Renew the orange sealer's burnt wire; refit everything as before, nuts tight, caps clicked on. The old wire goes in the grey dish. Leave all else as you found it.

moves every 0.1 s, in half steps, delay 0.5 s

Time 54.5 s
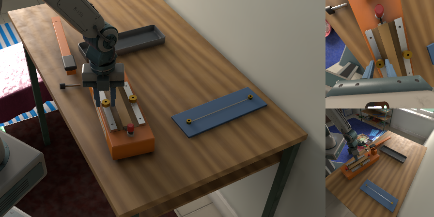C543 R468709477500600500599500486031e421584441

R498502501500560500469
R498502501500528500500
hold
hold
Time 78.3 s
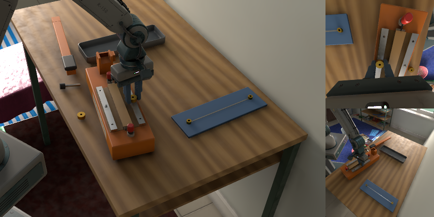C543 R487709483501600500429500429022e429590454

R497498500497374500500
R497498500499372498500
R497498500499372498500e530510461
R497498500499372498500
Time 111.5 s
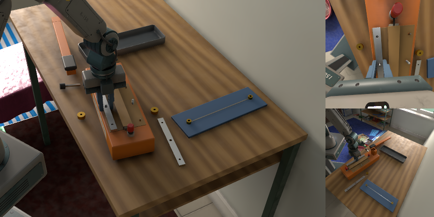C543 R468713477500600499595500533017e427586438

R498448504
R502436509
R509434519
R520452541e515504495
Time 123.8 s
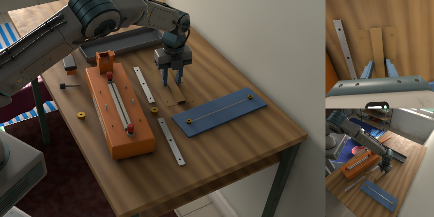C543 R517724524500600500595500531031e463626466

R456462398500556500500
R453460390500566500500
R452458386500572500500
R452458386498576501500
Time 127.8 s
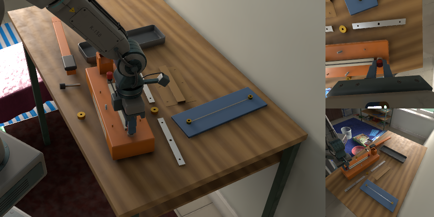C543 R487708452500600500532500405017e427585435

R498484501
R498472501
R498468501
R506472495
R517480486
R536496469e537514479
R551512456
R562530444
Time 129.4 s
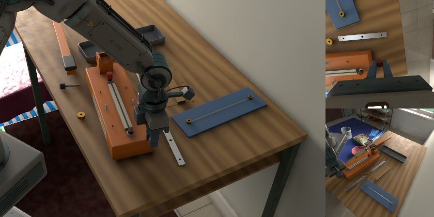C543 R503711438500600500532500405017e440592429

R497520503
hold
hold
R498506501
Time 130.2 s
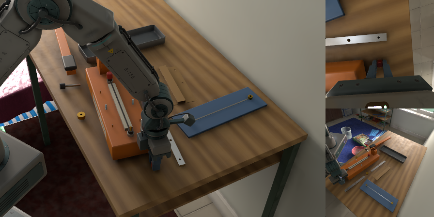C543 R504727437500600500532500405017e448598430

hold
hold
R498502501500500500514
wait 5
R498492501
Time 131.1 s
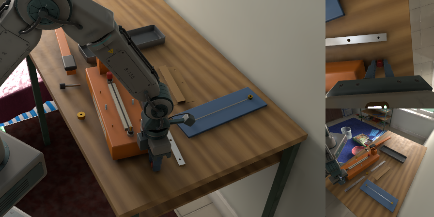C543 R504727437500600500532500405031e448598430

R498480501
R498458501
R498440504
R492430515
R484432530
R469446556
R459460581
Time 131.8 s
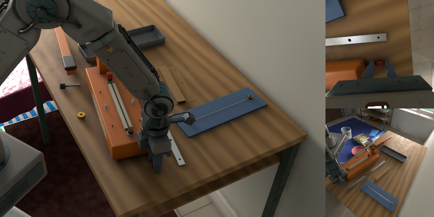C543 R504724437500600500532500405031e446596430

R446468602
R442470613
R438470617
R440470618
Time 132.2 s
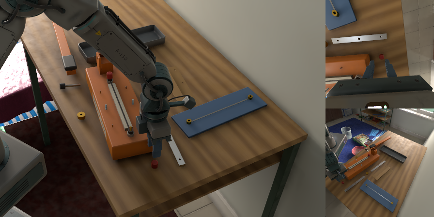C543 R501709442501600500532500405031e436590432

R440468618
R440468618
R441470615
R442472611
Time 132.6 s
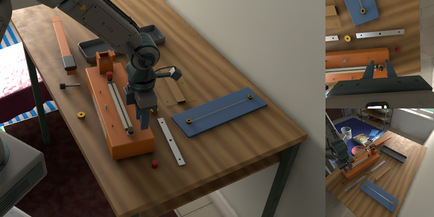C543 R492703461501600500532500405031e427586439

R447474598
R456480583
R466492564e512508514
R475504548
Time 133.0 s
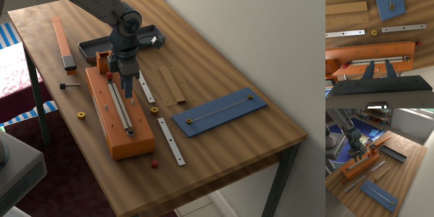C543 R479696487501600500532499405031e421584446

R487524527
R492540515
R497542505
R500530503
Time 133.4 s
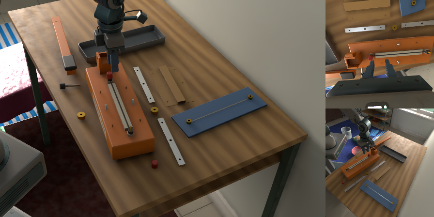C543 R471691503501600499532499405031e419585451

R498514501
hold
hold
hold
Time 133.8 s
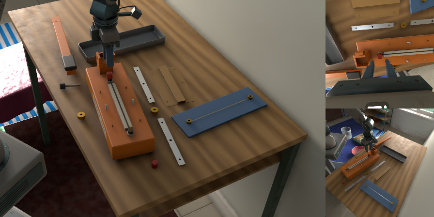C543 R468696508500600499532499405031e422587454

R498504501
hold
hold
R498502501
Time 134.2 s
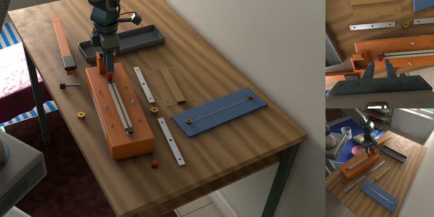C543 R468699508500600500532500405031e422587454

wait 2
R500512500
R500522500501500502500
R500536500
R500540503
R498536501
R498524501
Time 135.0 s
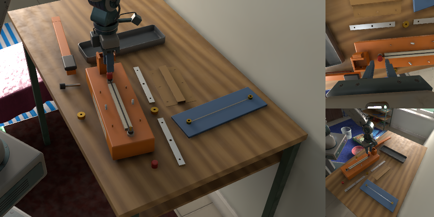C543 R468700508500600500532500405031e423587455

R498512501
hold
hold
R498502501500502500469
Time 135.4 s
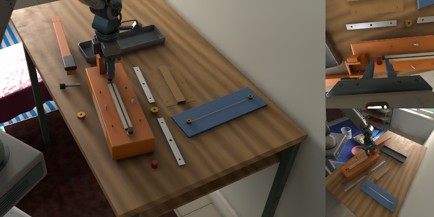C543 R469706508500600500532500405031e426590457

hold
hold
hold
hold
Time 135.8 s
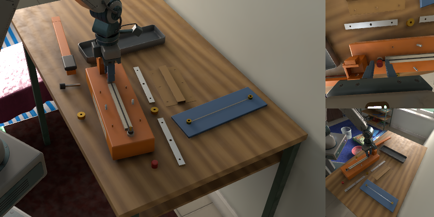C543 R469708508500600500532500405031e427590457

hold
R498494501
R498486501
R498472501
R497470503
R489472499
R476482494
R456500485
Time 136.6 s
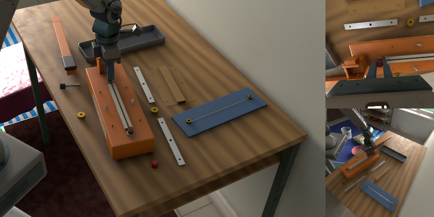C543 R469707508500600500531500405017e426589457

R435516480
R421532476
R417544474
R433564481
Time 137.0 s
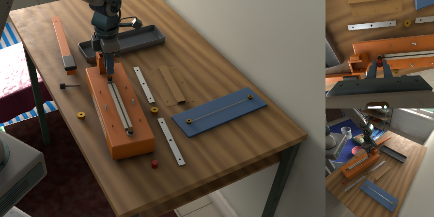C543 R467701507500600501531501405017e422587454

R458580488
R480584496
R494574500500498500500
R503556503
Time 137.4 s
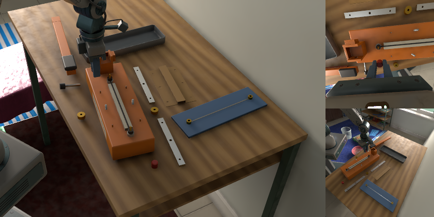C543 R452706502500600501531501405017e416584452

R503540503
R500528503
R496520501
R494512502
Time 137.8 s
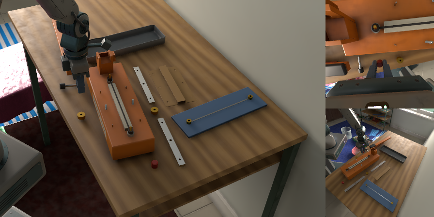C543 R446721500500600500532500405017e421589460

hold
hold
R498506501500500500514
hold
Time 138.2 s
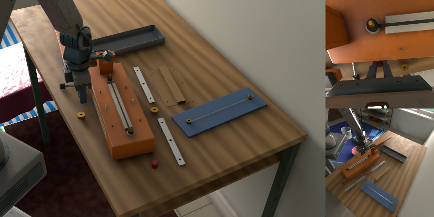C543 R447726500500600501532501405017e424591464

hold
hold
hold
hold
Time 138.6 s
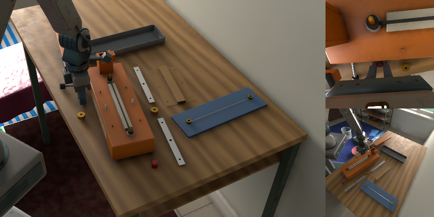C543 R447727500500600501532501405026e424592464

R498492501
R498478501500502500496
R498456501500506500500
R501436504498510501500
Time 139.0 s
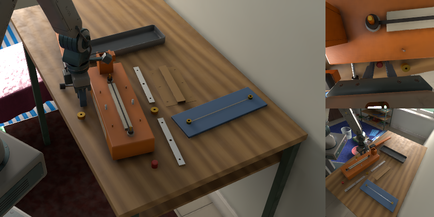C543 R447727500500600501532501405031e424592465

R516422510498516501500
R536418514500524500500
R558422521500528500500e498488467
R570428526500530500500e513498481
R570440526498526501500
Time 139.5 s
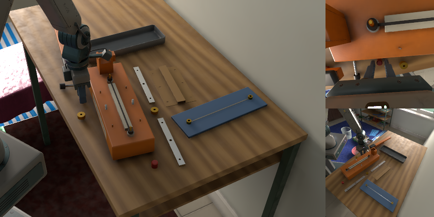C543 R447719500500600501529501404027e420588459

R559452523498522501500
R545470519499518498500
R532488515499514498500
R516514510500510500500
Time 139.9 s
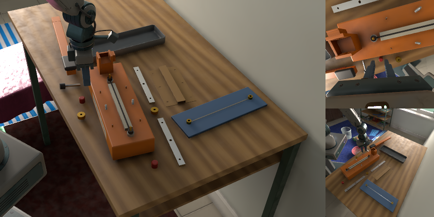C543 R457702504500600501511501401027e417585453

R507536505500508500500
R501540502
R497528503
R497516503500502500500
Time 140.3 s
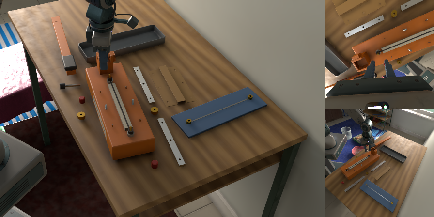C543 R467695507500600500498500400027e419586454

hold
hold
hold
hold
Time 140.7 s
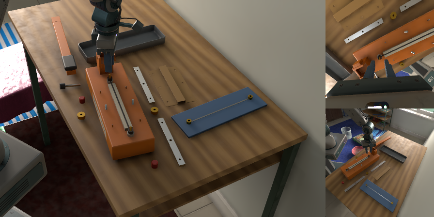C543 R469701508500600500494500400027e422588457

hold
hold
hold
hold
R498512501
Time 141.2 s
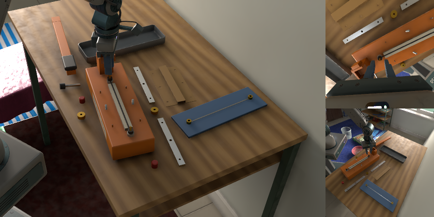C543 R469702508500600500493500400027e422588457

R497522500500498497500
R497534500
R498540501
R500536503
R497526503
R497514503
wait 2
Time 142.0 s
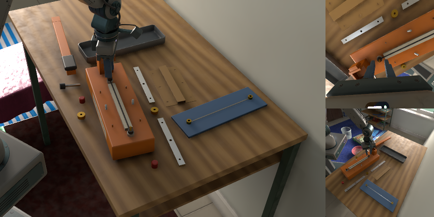C543 R468706507501600500494500400027e424589459

R498502501500500500473
hold
hold
hold
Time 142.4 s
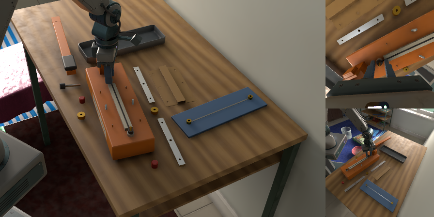C543 R468710508501600500494500400027e426591460

hold
hold
R498494501
R498486501
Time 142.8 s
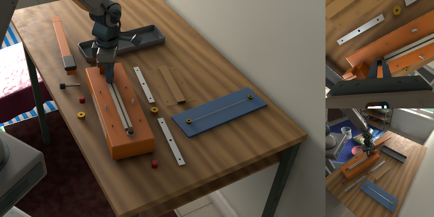C543 R469710507501600500494500400013e426590460

R498478501
R497476503
R497472503
R498468501500496500500
R498456504499486498500
R497448508497478500500
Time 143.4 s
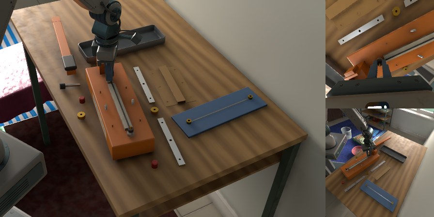C543 R469708507501600501494501400013e424589459

R490452525497470500500
R483468544500464500500
R474486570500456500500
R468498588500446500500
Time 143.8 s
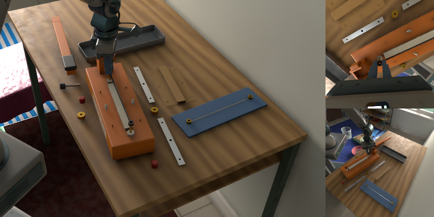C543 R468699508501600500500500400013e421587456

R460504606500434500500e535530541
R456504617500422500500
R454502624500416500500
R454504624500414500500
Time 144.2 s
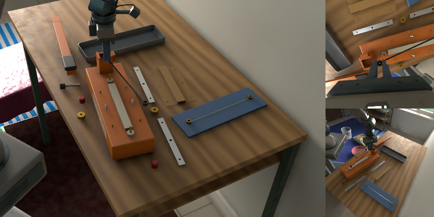C543 R465693518501600500527500404013e420587457

R456508615500420500500
R461514602502426499500
R470532581502432499500
R479552558502436499500
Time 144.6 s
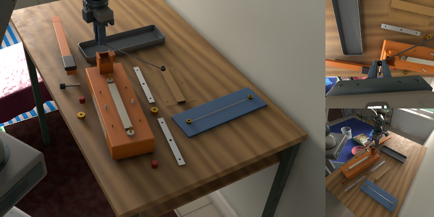C543 R458693538500600500568500427013e426594468

R488572535500446500500
R495580515500456500500
R497576505500468500500
R498562501502478499500
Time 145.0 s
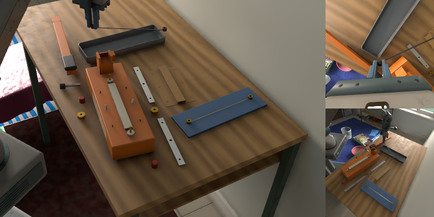C543 R450697560500600500597500478013e430604481

R500544500
R500528500500496500500
R498514501500498500500
hold
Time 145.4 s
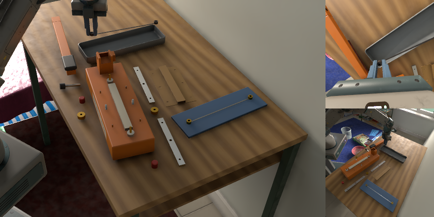C543 R449711563500600500600500507013e434613487

hold
hold
hold
hold
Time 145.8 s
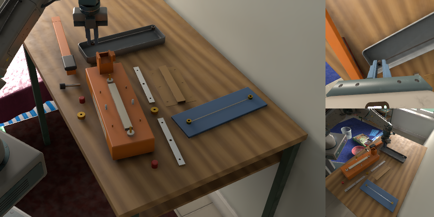C543 R449716563500600500599500510013e435615489

hold
R501510502e518506493
R503520503
R503536503
R500544503
R498542501
R498532501
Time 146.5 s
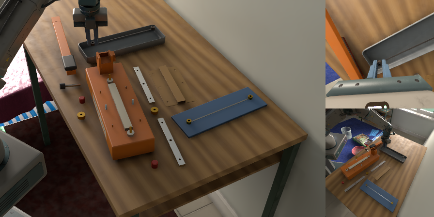C543 R449716563500600500599500510013e436615489

R498522501
R498520501
hold
hold
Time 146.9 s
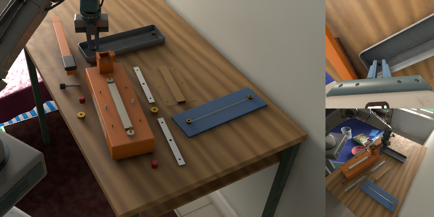C543 R449724563500600500599500510013e437619491

hold
R500504503
hold
hold
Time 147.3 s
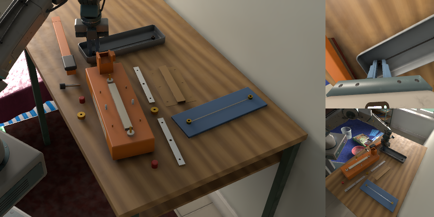C543 R449726563500600500599500510013e438620492

R498504501
R498502501
hold
hold
hold
hold
R498502501500500500514
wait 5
R498496501
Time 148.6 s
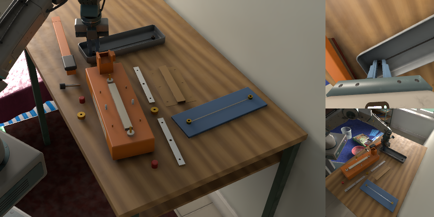C543 R449726563500600500599500510027e437620492

R500488500
R500468500
R498448501
R497422503499500498500
R500406500
R508400493
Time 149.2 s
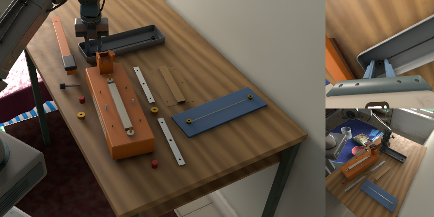C543 R449724563500600501599500510027e437620491

R519408479
R537430460498498501500
R557456440
R578482422
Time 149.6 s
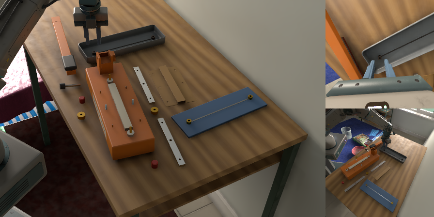C543 R449710563501600500599499510027e435613487

R587496409500500500500e537476423
R594502403e538482422
R595502402500498500500e537486426
R595502402e533492432
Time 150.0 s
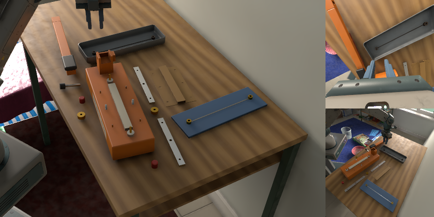C543 R456695556500600500599500511027e435605478

R594502403e533496434
R592502402
R594502403499498498500
R595502402
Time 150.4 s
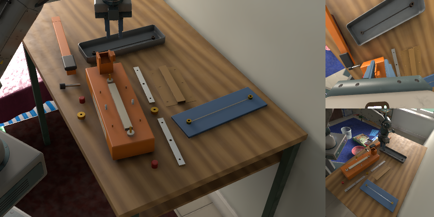C543 R477694534500600500599500512027e440601464

R595502402
R594502400
R592502402
R589502407
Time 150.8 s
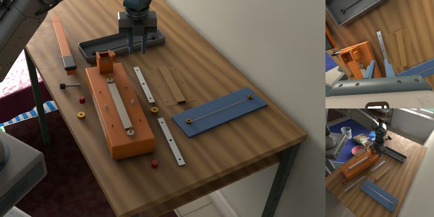C543 R494694516500600500599500513027e445599453

R583506412e546536452
R569520427499498498500
R554538443
R532564467
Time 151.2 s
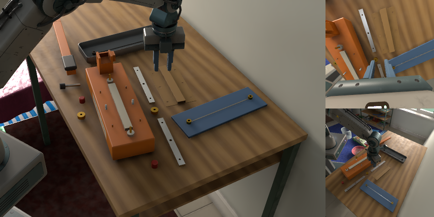C543 R513694496500600500599500513027e450601443

R517582483500500500500
R503584495
R500572500
R497550503
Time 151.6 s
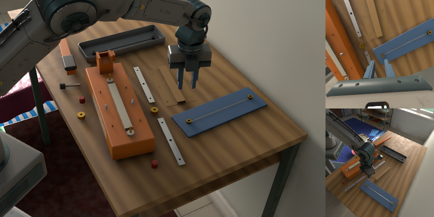C543 R529699480500600500599500514027e457607436

R497532503
R498514501
hold
hold
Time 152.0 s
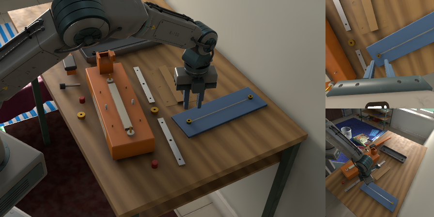C543 R530713478500600500599500514027e463613436

hold
hold
R497500500
hold
